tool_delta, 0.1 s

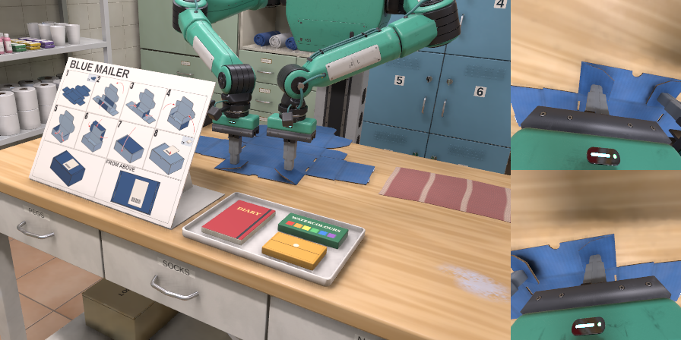R -34 448 1138, 0 100 0, -93 0 37, 0. L 103 436 1085, 1 100 0, -93 1 37, 0. Base. Camera 468, 2 39 92, 100 -4 0

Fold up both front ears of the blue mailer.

R498499509500499500500 L500504520500500500500 B500500500
